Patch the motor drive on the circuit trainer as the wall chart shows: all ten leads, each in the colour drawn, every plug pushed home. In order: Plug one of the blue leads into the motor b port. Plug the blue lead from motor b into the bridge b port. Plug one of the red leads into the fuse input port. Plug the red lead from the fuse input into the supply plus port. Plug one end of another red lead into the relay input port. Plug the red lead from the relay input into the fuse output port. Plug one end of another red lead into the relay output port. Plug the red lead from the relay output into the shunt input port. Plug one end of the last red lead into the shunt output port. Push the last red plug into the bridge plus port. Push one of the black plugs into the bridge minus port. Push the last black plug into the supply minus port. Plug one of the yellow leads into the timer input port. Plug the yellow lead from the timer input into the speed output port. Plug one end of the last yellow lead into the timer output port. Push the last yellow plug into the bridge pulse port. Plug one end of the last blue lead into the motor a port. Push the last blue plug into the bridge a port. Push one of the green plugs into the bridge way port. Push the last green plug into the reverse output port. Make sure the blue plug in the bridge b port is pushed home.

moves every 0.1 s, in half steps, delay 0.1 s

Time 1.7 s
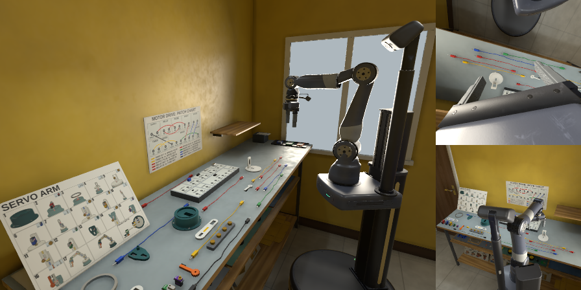C516 R601574593500600500503500400110e666505542

hold
B501502499
B502508495
B504516490
B507524485
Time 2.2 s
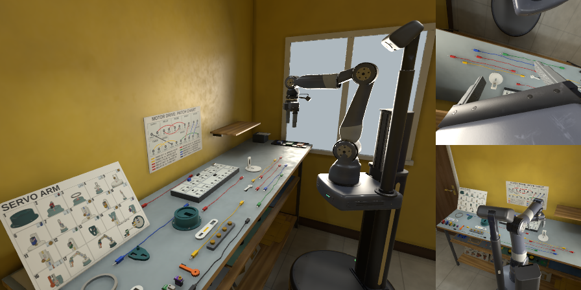C516 R601574592500600500501500400110e666505540

B510531480
B512538476
B513543472
B515549468
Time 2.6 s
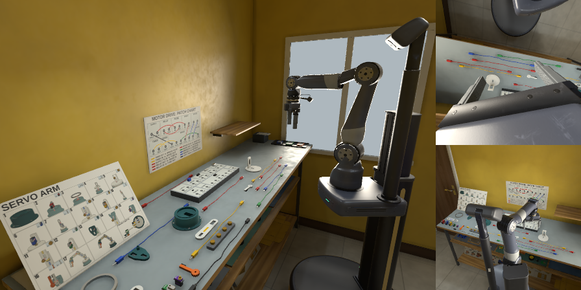C516 R600574580500600500494500400110e660505523

B517554465
B519559462
B520562460
B520565458
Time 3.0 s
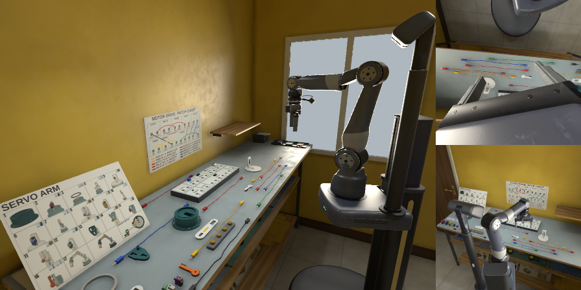C516 R596574562500600500482500402110e649505499

B520565458
B521567457
B522566457
B521564458
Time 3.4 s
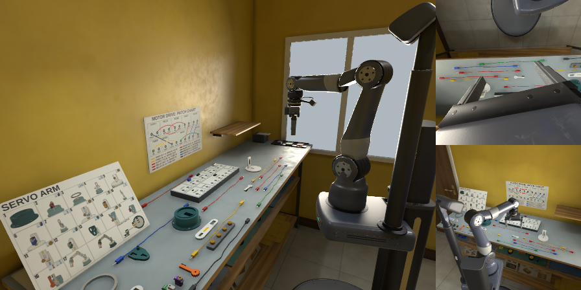C516 R589574543500600500469500405110e634505473

B520562460
B519560461
B517555465
B515551467
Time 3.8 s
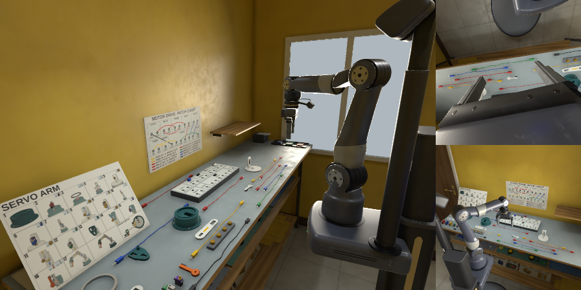C516 R581574527500600500458500409110e617505452

B514545471
B512539475
B510532480
B507525484
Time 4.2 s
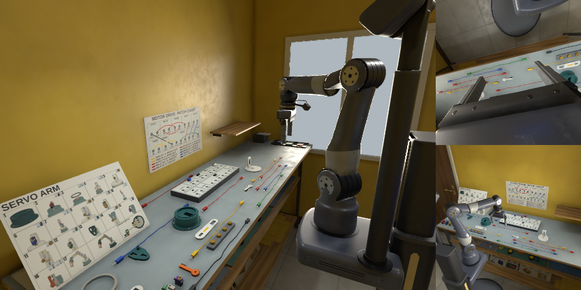C516 R574574516500600500451500413110e604505439

B505517489
B503509494
hold
hold
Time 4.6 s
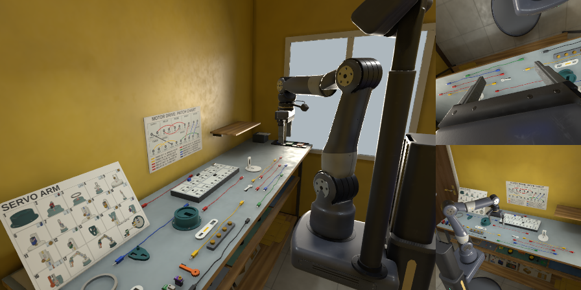C516 R572574514500600500449500414110e601505436

hold
hold
R479508489498506499460
R454518476496512495460
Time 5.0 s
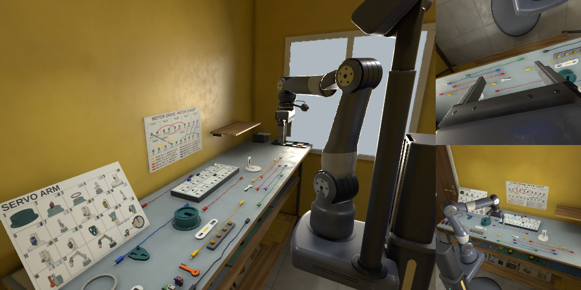C516 R571575513501600500448500415105e601505436

R432528462494520491460
R417536455492530490460
R407540449490536489460
R399542443488538490460
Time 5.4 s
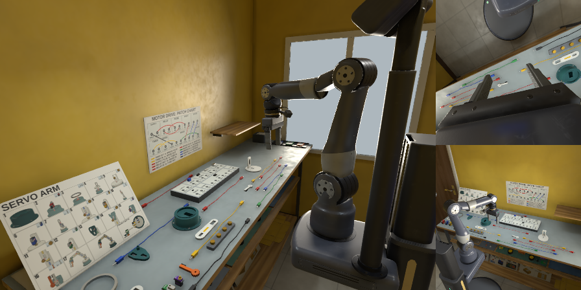C516 R553582504508599493431501427069e599505443

R395544441486542489461
R395544441485542490500
R394544443484542492500
R393544442483542494500
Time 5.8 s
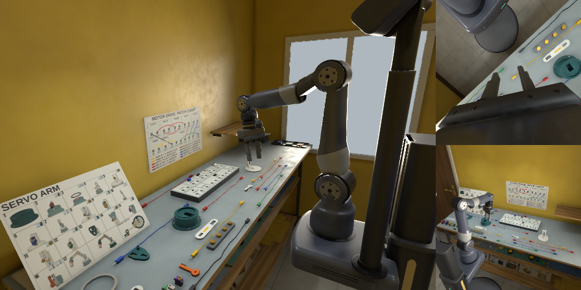C516 R533590492512598482414501449037e589506452

R395544441483542494500
R394544440482544495500
R394544440482544498500
R394544440481544500500
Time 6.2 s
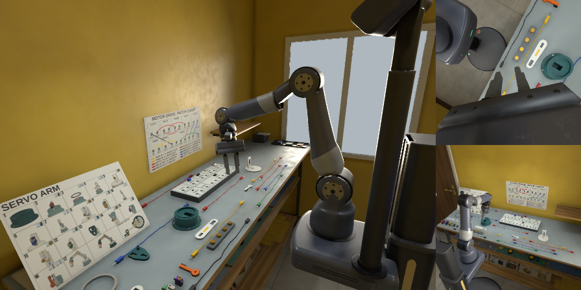C516 R507601478508593464402501482030e568511461

R391544441480544502500
R391546441480544502500
R391546441481544504500
R391544441480546506500
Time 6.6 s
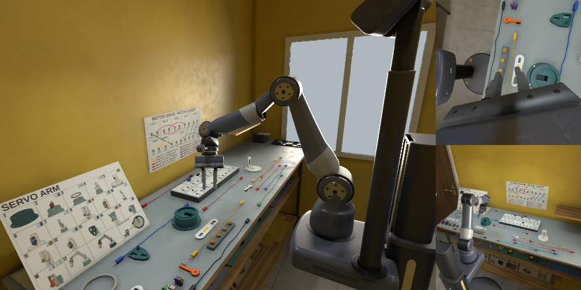C516 R483612464494587451401501515030e553519464

R391542441481546507500
R393542442482544510500
R394544440482544510500
R393544442484544511500
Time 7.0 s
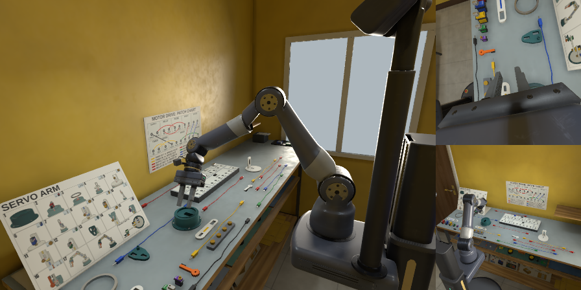C516 R462620453475580446409501542030e544525463

R391544441484546514500
R394542443484546514500
R396542444486544515500
R398546448488542516500
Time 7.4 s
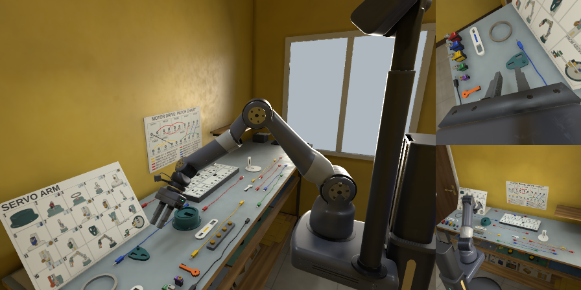C516 R438631439451571449428501570030e532534458

R411546453490536515500
R425544462494528513500
R446538473496520510500
R466532483497512505500
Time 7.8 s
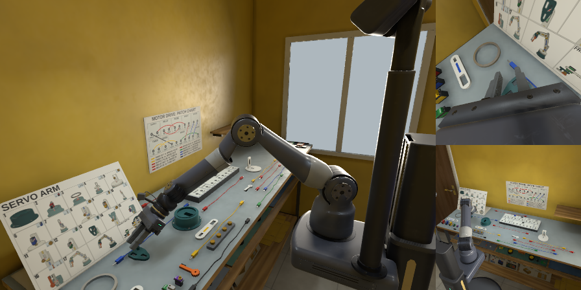C516 R418642428434563459448500585030e519549448

R483516494
R494502501501502503500
hold
hold
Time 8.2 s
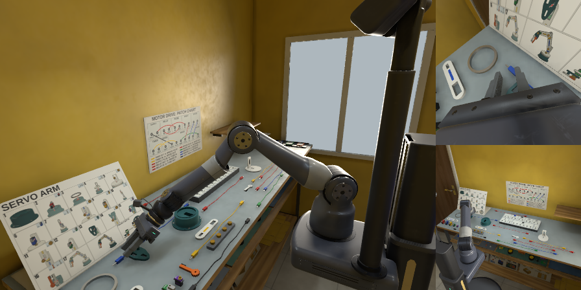C516 R416645427432562461450500587030e518552447

hold
hold
R503496502
hold
R503496502
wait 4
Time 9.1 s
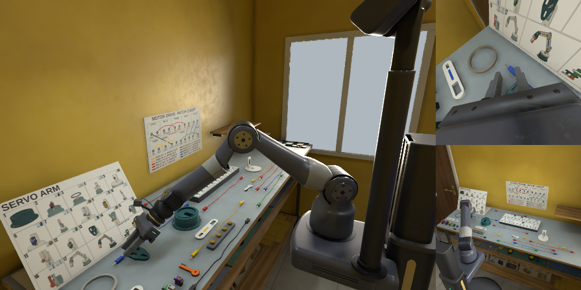C516 R416645428432562461450500587030e518552447

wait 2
R496502500500492500500
R488506497498484499500
R482514495498480499500
R478516493500480500500
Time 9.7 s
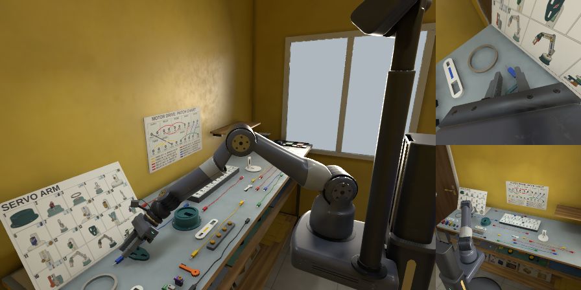C516 R413646427436562454442501581030e515557449

R482518491500484500500
R485518490499490502500
R491516492
R494512494
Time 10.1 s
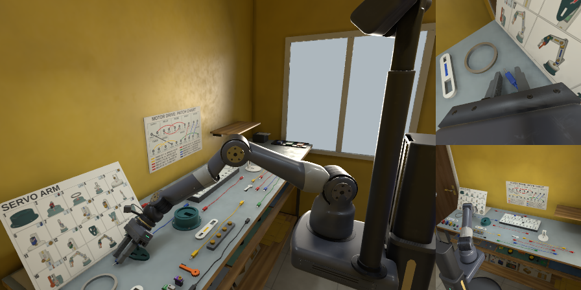C516 R409651425440562449435501576030e512565450

R498508496
R501506498500500500470
hold
hold
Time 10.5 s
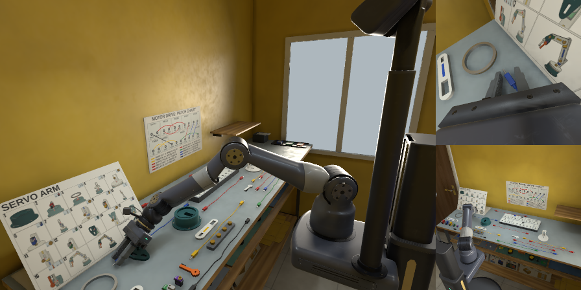C516 R408652425440561449436500577020e511566450

hold
hold
hold
hold
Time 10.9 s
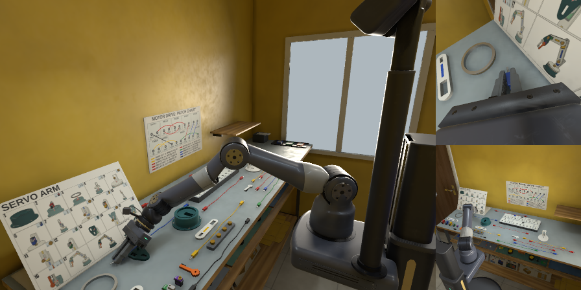C516 R408652425439561449436500576011e511566450

hold
hold
hold
hold
hold
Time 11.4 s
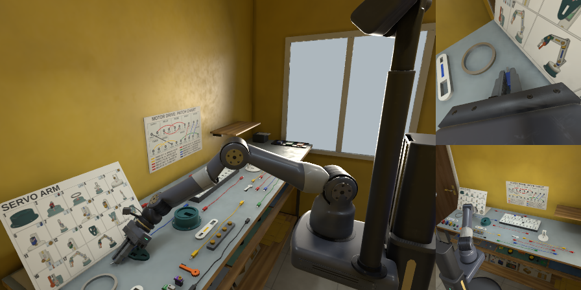C516 R408652425439561449435500576011e511566450

R502498501500500500500
hold
hold
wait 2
R503498499500500500510
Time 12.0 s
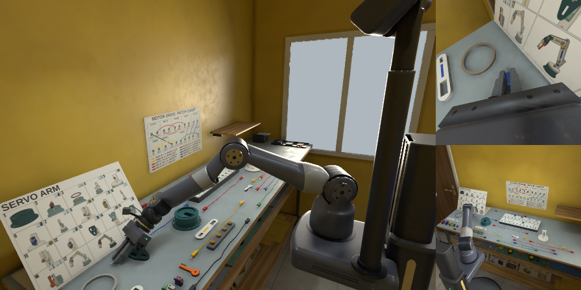C516 R408652425440561449435500576011e511566450

R503498499500500500509
hold
hold
R506496502500502500510
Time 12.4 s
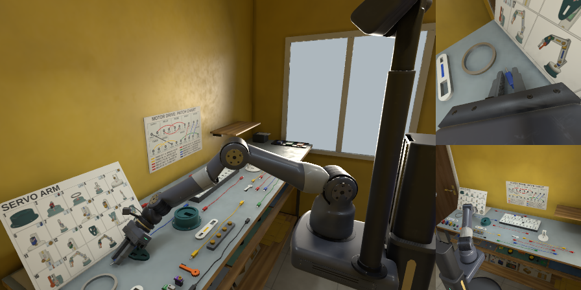C516 R408652425440561449435500576020e511566450

R510492504500506500500
R516484508500514500500
R524476515498524499500
R527472522498528499500
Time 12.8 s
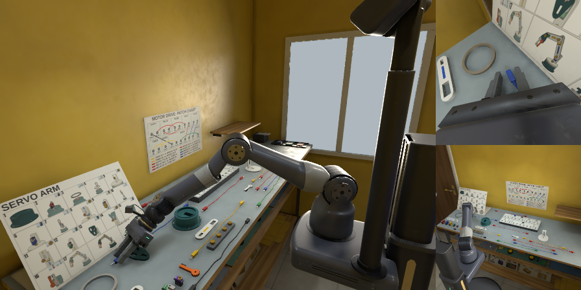C516 R411649427435561456444501583030e514559449

R522474521500524500500
R518480513501518498500
hold
R503496502
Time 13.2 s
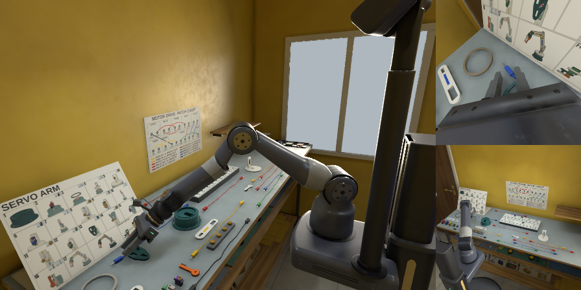C516 R414645430430562465456501590030e517553448

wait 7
R503498499
hold
hold
hold
R493506496501490503500
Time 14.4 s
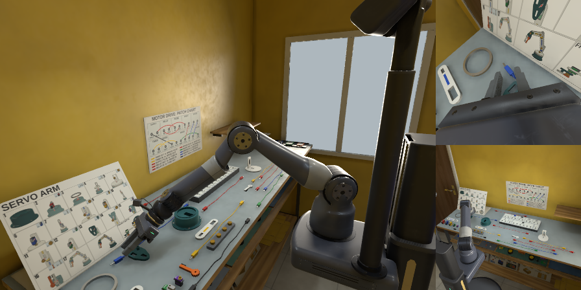C516 R414645430430562465455501590030e518552447

R486516491501480503500
R484522492500480500500
R487518494500482500500
R492514495
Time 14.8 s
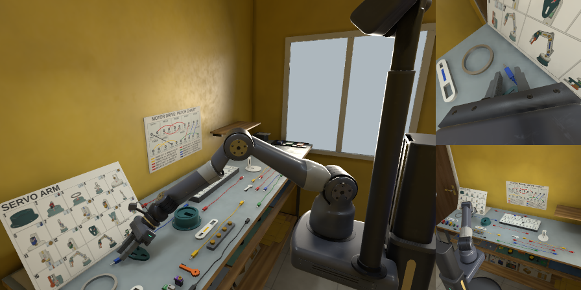C516 R411650428435562455443500582030e514560449

R494510494500496500500
R497506493
R501506498499498502470
R502502501
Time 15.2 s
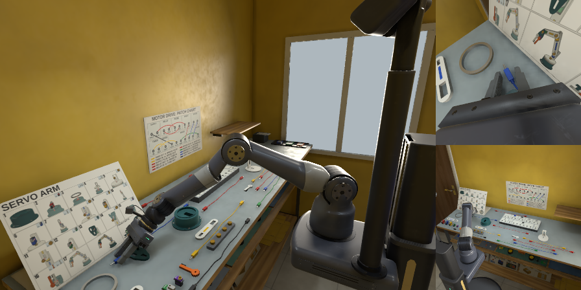C516 R409652427436561454441500581025e513563449

hold
hold
hold
R504502498499500497500
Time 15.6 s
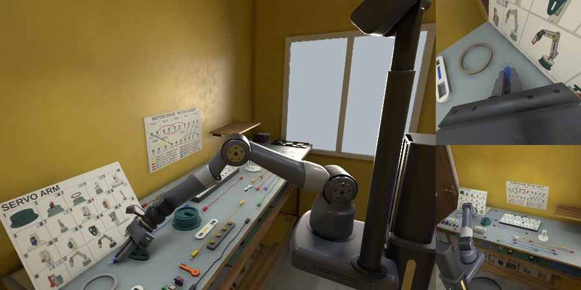C516 R409652427436561454441500581011e513563450

hold
hold
R513478501503494495500
R526452507506488490500
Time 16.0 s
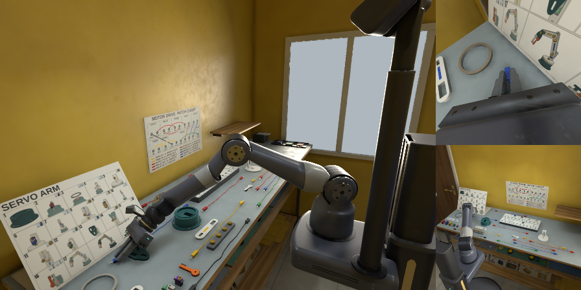C516 R410650427438563453440500580011e513562450

R547430527513480487500
R567430544520470480500
R584438558526464474500
R596446565530460474500
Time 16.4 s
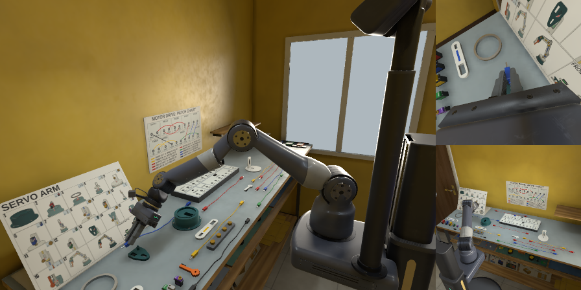C516 R423636435458577452425500566011e520549454

R602450574535456475500
R606452579537456476500
R605456580536456480500
R601458583538458484500
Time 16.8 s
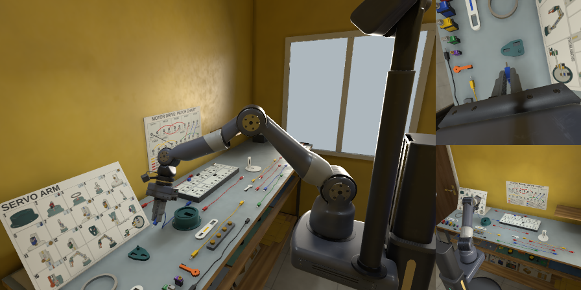C516 R443627449482591463409499542011e527540457

R602460586539458487500
R601462587540458490500
R596462591539460494500
R593462592540460497500
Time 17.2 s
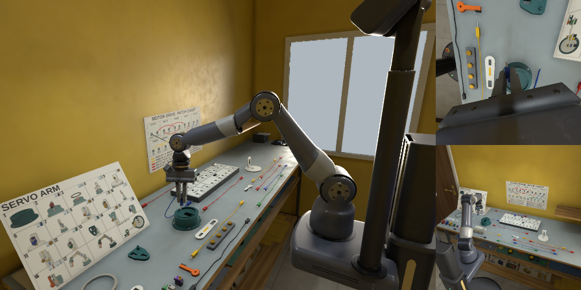C516 R467618471499600492400499508011e542525458

R593462592540460500500
R592462591538460503500
R589460591537460505500
R588460593538460507500
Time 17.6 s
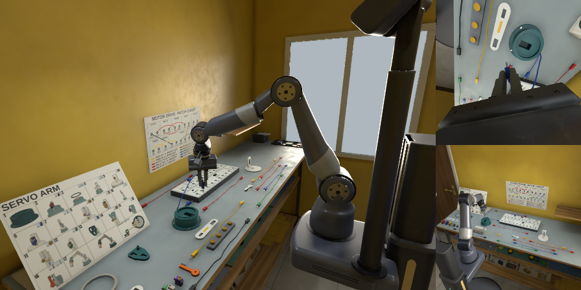C516 R486610491495598520403499478011e560514456

R586460592537462512500
R586458589535462515500
R588458586531464515500
R588460582526468514500
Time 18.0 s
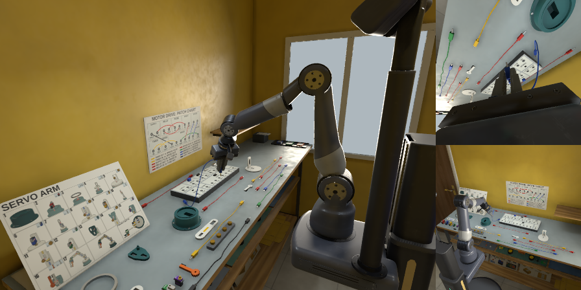C516 R505602510477589540413499451011e582507453

R592460575523474512500
R593462566517480511500
R594466554512486507500
R590472545508492505500
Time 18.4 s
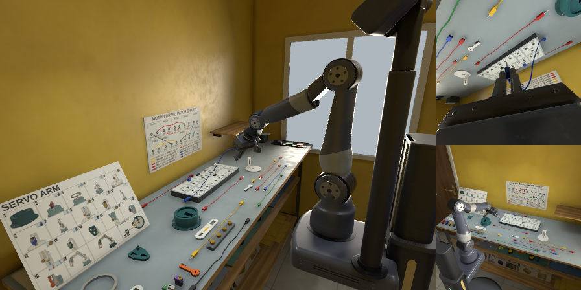C516 R525594524462581546422500437011e598505445

R556484524505496503500
R518494509
R501500503
hold
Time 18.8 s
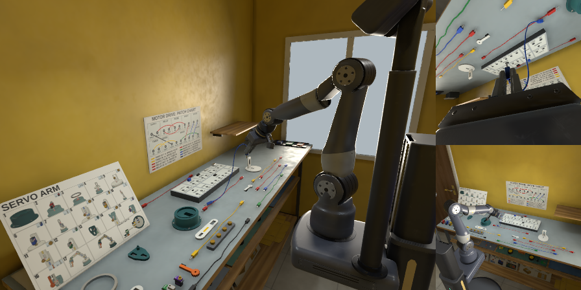C516 R532592527461579547423500436011e600505441

hold
R533494507
R584488520
R616484530
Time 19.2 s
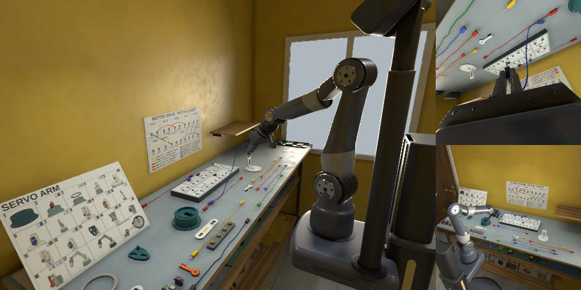C516 R537591528461579547423500436011e601505440

R622486535
R597496552
R565510577
R517526596498500499500
